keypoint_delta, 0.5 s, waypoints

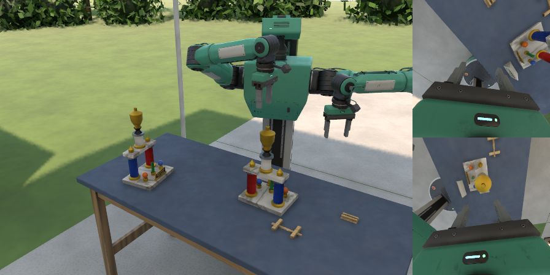R 204 437 1256, 0 100 -1, -61 -1 -79, 60. L 511 598 1309, -1 100 0, -100 -1 -7, 72. Base. Camera 869, -1 42 91, 100 3 0

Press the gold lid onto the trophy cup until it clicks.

R453495579500501499500501499 L499499500501501501501501501 B500500500
